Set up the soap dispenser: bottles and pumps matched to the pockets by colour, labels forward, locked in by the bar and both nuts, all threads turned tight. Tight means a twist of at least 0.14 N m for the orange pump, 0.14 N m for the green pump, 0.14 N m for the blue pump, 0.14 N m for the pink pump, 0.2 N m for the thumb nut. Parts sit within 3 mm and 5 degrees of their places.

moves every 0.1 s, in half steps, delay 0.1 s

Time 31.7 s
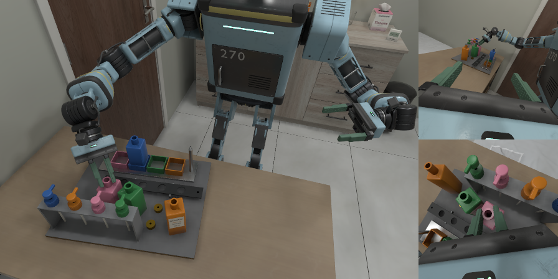C543 R427658365531577445413500451023e414621472 L591629402401507492491491599110e655651478

R499456504
R499448511500502500500
R498458515500510500500
R498476517500520500500
R497490519500530500500
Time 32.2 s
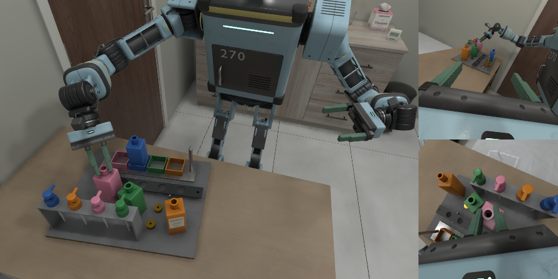C543 R427647368528577443410500456023e411617474 L591629402401507492491491599110e655651478

R496492524500534500500
R495494528499534498500
R496496532499534498500
R494498533500534500500
R494502533500534500500
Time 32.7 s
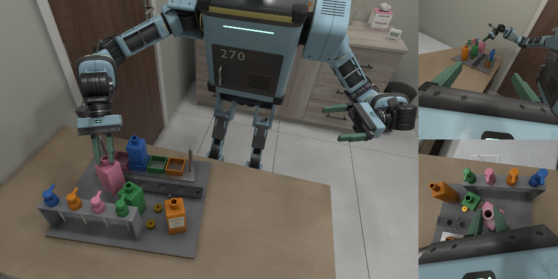C543 R425645375509577437401500486023e407617483 L591629402401507492491491599110e655651478

R494502533500536500500
R494500534500536500500
R496500534500536500500e493498514
R494502534502536499500
R494502534502536499500
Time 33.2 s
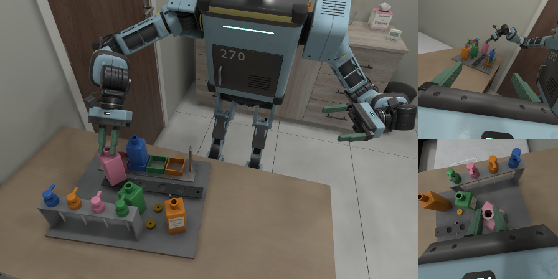C543 R424646384487577437402500520023e404618489 L591629402401507492491491599110e655651478

R494500533500534500500
R494500534500534500500
R495500536500536500500
R496502534500536500500
R496502534502536499500
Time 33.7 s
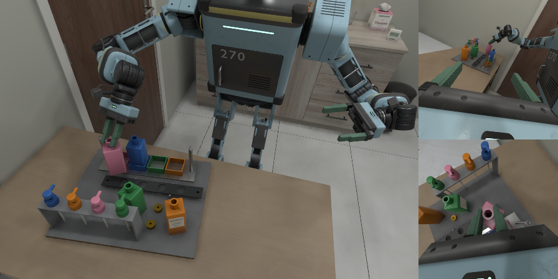C543 R422646394467577445414500552023e404619491 L591629402401507492491491599110e655651478

R495500536502534499500
R495500536500534500500
R496502534500532500500
R497502530500528500500e502494491
R499502527500524500500e497486495
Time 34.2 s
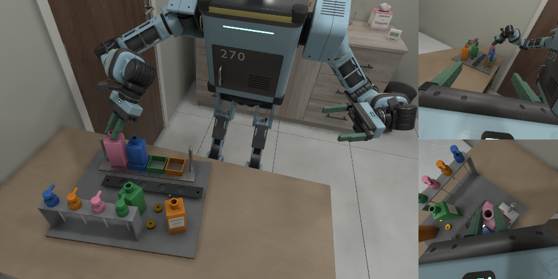C543 R421646404452577458435500576023e406622489 L591629402401507492491491599110e655651478

R496502524500518500500e496488499
R498508523e494490508
R498508523502502499500e491488515
R498504515e493492512
Re499496502
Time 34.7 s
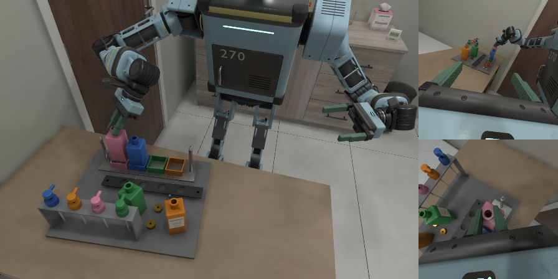C543 R421648410448577464444500583023e404618490 L591629402401507492491491599110e655651478

R502500499
hold
hold
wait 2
R498502501
R496504499
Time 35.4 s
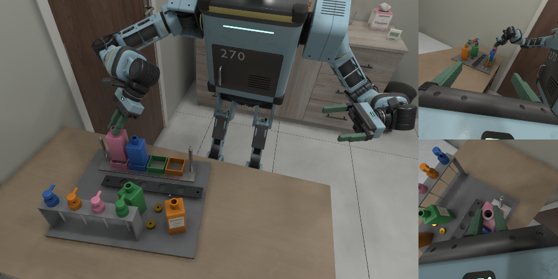C543 R421648410448577464443500582023e404618491 L591629402401507492491491599110e655651478

R496508499
R496508499
R496510499
R498510499
R500510500
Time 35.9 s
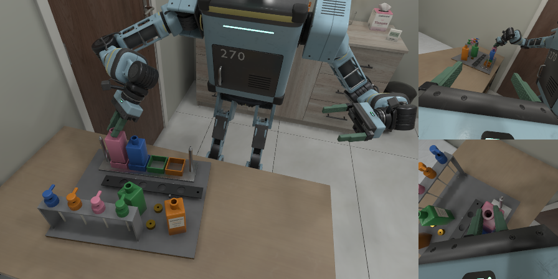C543 R420650410448577464443500582023e404619492 L591629402401507492491491599110e655651478

R502510499
R500512500
R500512500
R500510500
R500510500
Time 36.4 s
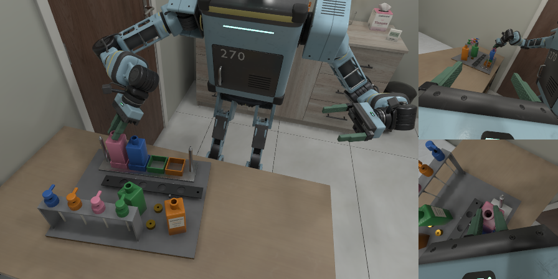C543 R420653410448577464443500582023e404620492 L591629402401507492491491599110e655651478

R500512500
R500512500
R500510500
R500510500
R500508500
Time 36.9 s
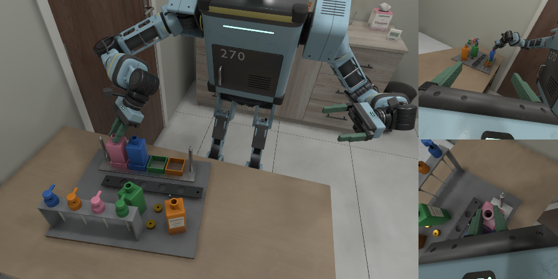C543 R420656410448577464443500582023e405621492 L591629402401507492491491599110e655651478

R500500500
hold
hold
hold
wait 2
R500500500500500500515
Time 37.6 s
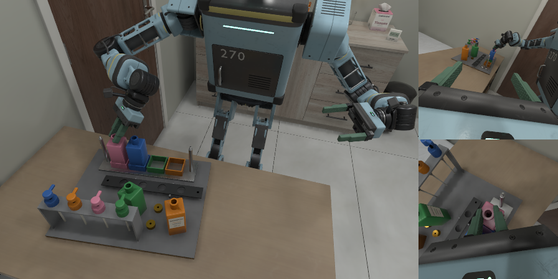C543 R420656410448577464443500582023e405621493 L591629402401507492491491599110e655651478

hold
hold
hold
hold
R500490500
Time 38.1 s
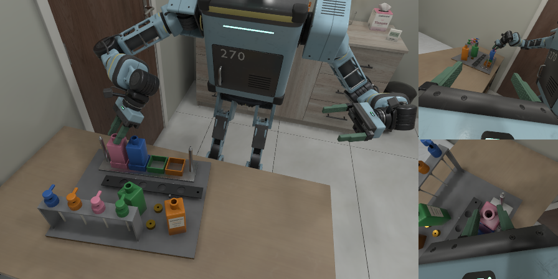C543 R420656410448577464443500582038e405621493 L591629402401507492491491599110e655651478

R500478500500500500508
R503468495500496500500
R506462490500492500500
R508464481500482500500
R510474475500472500500
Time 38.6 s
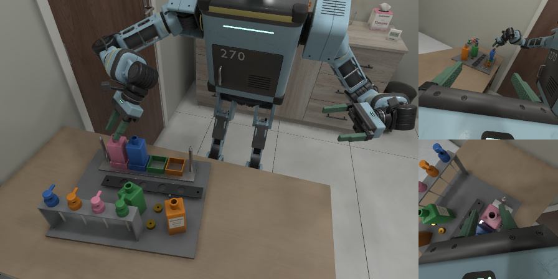C543 R420649408449577462440500580046e404619491 L591629402401507492491491599110e655651478

R511482472500466500500
R513490472500464500500
R516494467500462500500
R519494460500462500500
R519494454498464501500
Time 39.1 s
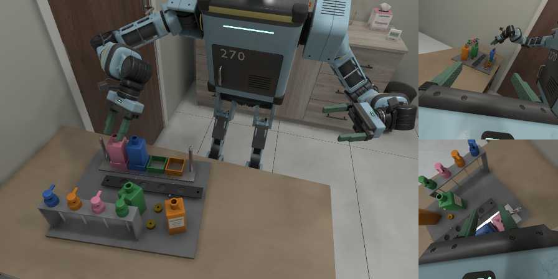C543 R424645400465577448417499555046e403616493 L591629402401507492491491599110e655651478

R522496451498464501500
R524498448500464500500
R523498446500462500500
R523500446500462500500
R524500448500464500500
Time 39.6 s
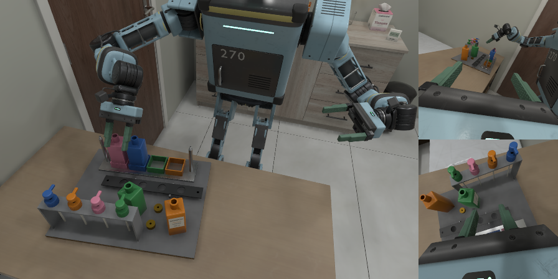C543 R430644386485577438403499523046e404615488 L591629402401507492491491599110e655651478

R523502453500464500500
R521502455500464500500e508492473
R519504456500464500500
R518504458500462500500
R519506462500462500500
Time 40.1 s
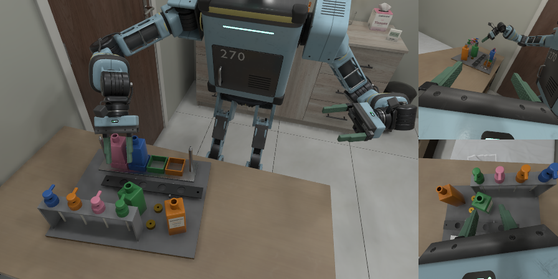C543 R436645373506578438401499489046e407614480 L591629402401507492491491599110e655651478

R518508466500464500500
R517508471498466501500
R514508476498468501500
R510508481500474500500
R505506488500484500500
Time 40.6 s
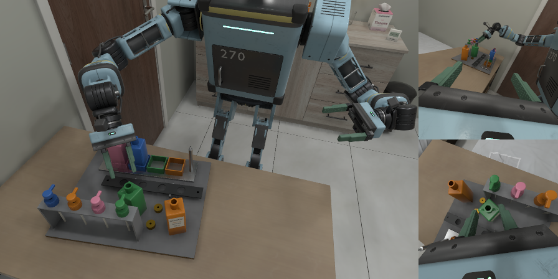C543 R441647364526578443410499457046e412615472 L591629402401507492491491599110e655651478

R503504495500492500500
hold
hold
hold
hold
R502510499
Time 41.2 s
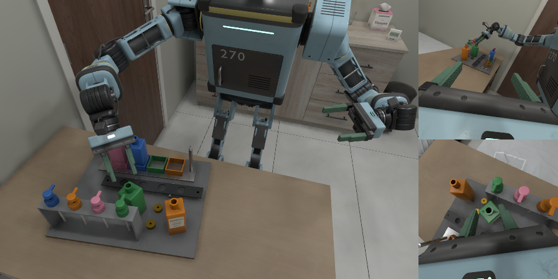C543 R441648363529578444412499453046e413615469 L591629402401507492491491599110e655651478

R505522497
R508536492
R509542487
R508538490
R504526493
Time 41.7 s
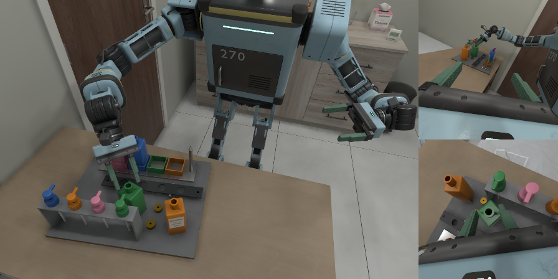C543 R443656361529578444412499453046e415618468 L591629402401507492491491599110e655651478

R503514495
hold
hold
R498500501500500500467
hold
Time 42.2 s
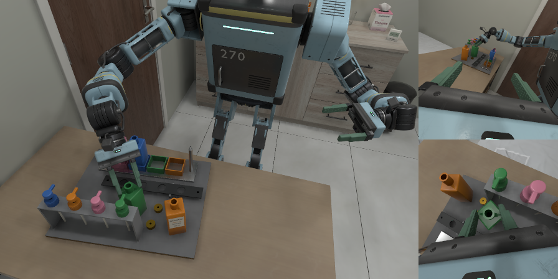C543 R443659361529578444412499453046e417619467 L591629402401507492491491599110e655651478

hold
hold
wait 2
R500496500
R500486500
R501472502
